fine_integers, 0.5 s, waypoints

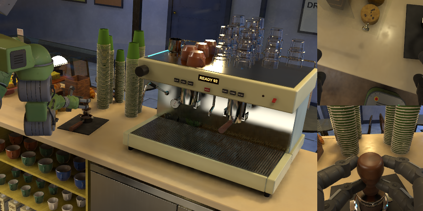R 713 121 128, 96 -4 -26, -4 -100 0, 26, tips 19 -21 146, 18 22 146, -18 15 145, -18 -14 144. L 489 313 254, 45 12 -88, 26 -96 0, 126, tips 18 74 147, 18 -74 147, -18 -74 147, -18 74 147. Camera -868 -1275 901, 81 47 -35, 52 -85 6
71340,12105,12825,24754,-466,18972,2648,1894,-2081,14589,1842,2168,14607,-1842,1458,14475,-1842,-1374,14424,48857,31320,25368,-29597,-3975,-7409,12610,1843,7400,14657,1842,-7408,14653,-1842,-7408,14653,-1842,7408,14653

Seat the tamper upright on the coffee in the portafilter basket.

71263,12106,10941,24734,-469,18991,1159,1800,856,13144,1892,-2081,12157,-1742,-1541,12875,-1742,1428,12932,48828,31349,25372,-29586,-3972,-7412,12610,1843,7401,14657,1842,-7410,14653,-1842,-7410,14653,-1842,7409,14653
